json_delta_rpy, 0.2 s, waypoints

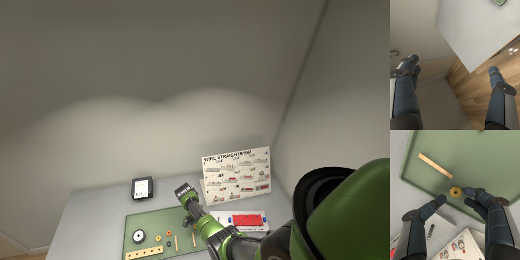R 472 -268 846, 0 0 -100, 94 34 0, 32, tips 0 -25 145, 12 25 146, -12 25 146. L 401 277 1104, 73 12 -67, -66 -12 -74, 126, tips 0 75 145, 12 -74 147, -12 -74 147. Base. Camera 107 -44 1838, 66 -39 -63, -51 -86 0

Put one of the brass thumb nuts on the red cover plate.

{"right": {"position": {"x": -0.1, "y": 1.0, "z": -15.4}, "rotation": {"roll": 0.0, "pitch": -0.1, "yaw": 0.0}, "grip": 0.27, "thumb": {"thumb_x": 0.0, "thumb_y": -0.3, "thumb_z": 0.1}, "index": {"index_x": 0.0, "index_y": -0.7, "index_z": -0.3}, "middle": {"middle_x": 0.0, "middle_y": 0.3, "middle_z": 0.4}}, "left": {"position": {"x": -0.1, "y": 0.0, "z": 0.0}}, "base": {"forward": 0.0, "left": -0.2, "turn_left": 0.0}}
